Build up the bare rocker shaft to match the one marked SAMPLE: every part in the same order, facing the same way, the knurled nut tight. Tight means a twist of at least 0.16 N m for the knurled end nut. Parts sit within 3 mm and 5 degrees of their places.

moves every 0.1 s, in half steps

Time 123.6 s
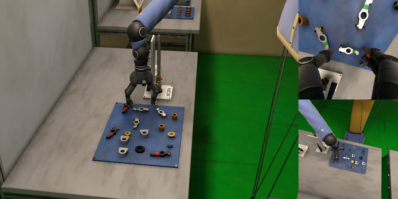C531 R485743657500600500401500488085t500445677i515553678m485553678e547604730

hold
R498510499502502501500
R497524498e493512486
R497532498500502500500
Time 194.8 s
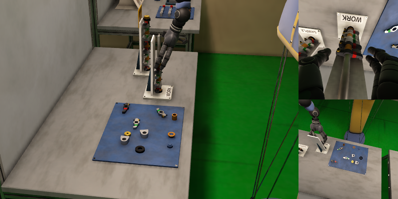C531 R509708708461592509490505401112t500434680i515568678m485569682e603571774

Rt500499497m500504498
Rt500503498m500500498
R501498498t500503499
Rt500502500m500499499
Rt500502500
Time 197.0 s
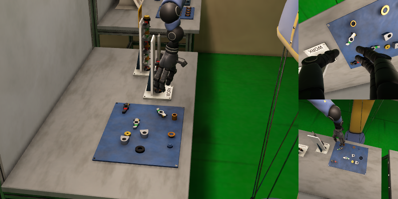C531 R512718656484599504446495416047t500462677i515531678m485532678e554580744

R461528407493532493500t500506499i500499500m500498499e431534423
R459526406493532493500t500502500i500501500m500501500
R461526407494530494500t500501500i500499500m500499500
R459526406494530494500t500503499i500497499m500497499
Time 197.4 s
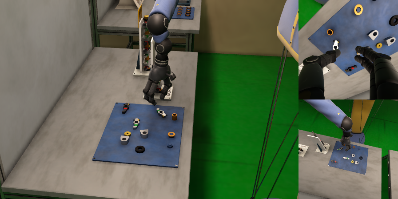C531 R503725636491600503427495431042t500466676i515530678m485531678e539588725

R461528407496530492500t500501500i500499500m500499500e450536416
R459528406497532493500i500502500m500501500e452534413
R460528409497532493500t500500501e460538416
R466530417496528495500i500502501e470542422
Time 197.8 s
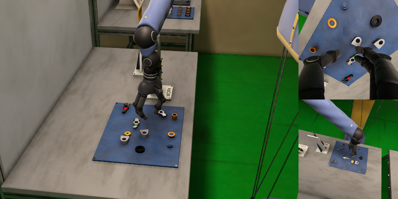C531 R494732616498600501413498451041t500467676i515530677m485530678e528596706

R471532431498522496500e479542433
R482538455498514499500e489536452
R491538477500508500500
R500528493
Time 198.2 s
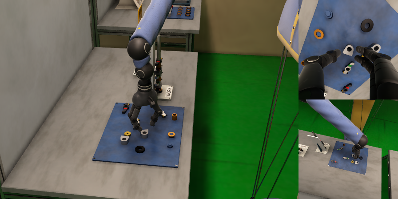C531 R490741605501600501407501462041t500467677i515531678m485531678e525604694

R502514497499500502500
R501502498
hold
R501498498
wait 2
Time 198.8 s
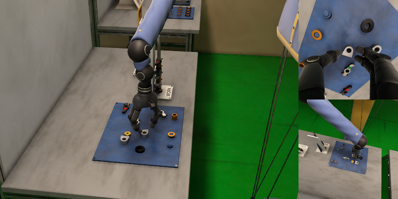C531 R490742605500600500408500462041t500467677i515531678m485531678e525605694

hold
R500510500
R500524500
R500534500500498500500
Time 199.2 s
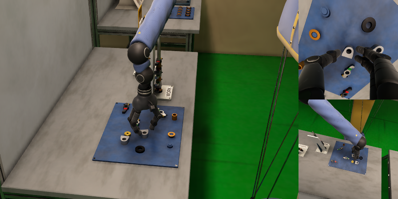C531 R489745605500600500408500462041t500467677i515531678m485531678e526607693

R501532498
R501522498
R501512498
R503504499
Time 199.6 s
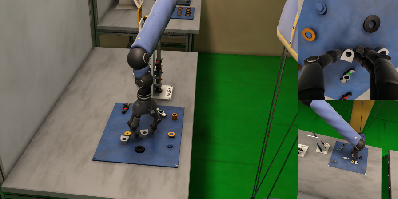C531 R489751605500600500408500461041t500467677i515531678m485531678e526610692

hold
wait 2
Rt500503501m500497501
hold
Rt500503501
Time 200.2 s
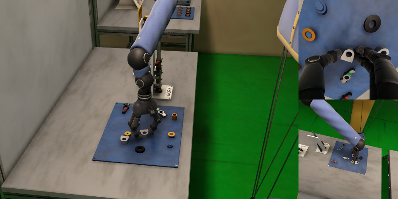C531 R489751605500600500408500461039t500469677i515531678m485529678e526611692

Rt500503501m500497501
Rt500503501
Rt500503501m500497501
Rt500504501
Rt500504501m500497501
Rt500505500
Rt500506499
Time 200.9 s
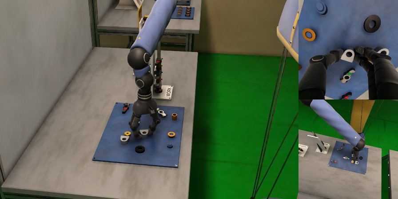C531 R489751605500600500408500461033t500474680i515531678m485527681e526611692

Rm500496500
hold
Rm500495499
hold
R501500498
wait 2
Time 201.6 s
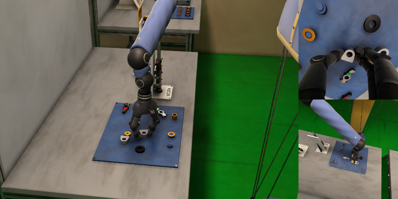C531 R489751605500600500408500461031t500475680i515531678m485527681e526611692

R501490498e496492499
R503478499
R503462499
R502448504500498500500
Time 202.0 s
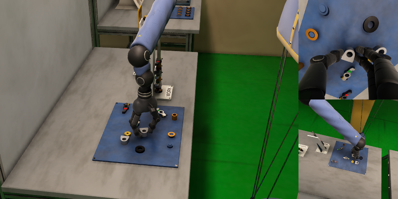C531 R489747605500600500408500461031t500475680i515531678m485527681e526608693

R505434518500490500500
R508422534500482500500e503444543
R510416554501476498500e508434556
R512416565501470498500e516434566
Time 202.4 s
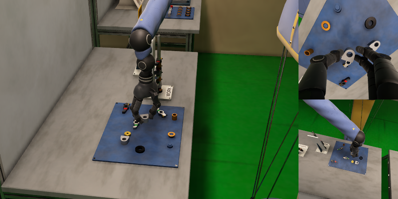C531 R491731613499600500413499450031t500475680i515531678m485527681e527596703

R513418571501466498500e523436570
R515416572501466498500e527436568
R515416572501466498500e533438570
R515416572501466498500e535436566
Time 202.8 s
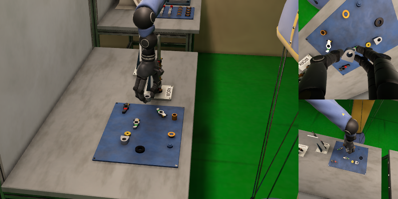C531 R493714629499600500429499430031t500475680i515531678m485527681e533582719

R515416572501466498500e539438564
R513416571501466498500e541438561
R514416569501466498500
R514416569501466498500
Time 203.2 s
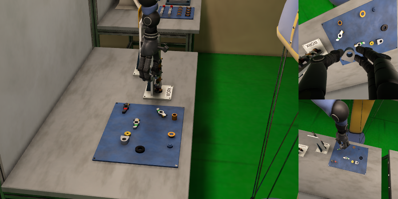C531 R496696645499600499449499414031t500475680i515531678m485527681e543568734

R513416571501466498500
R513416571501466498500
R515416572501466498500e558452550
R515420572501466498500e561452550
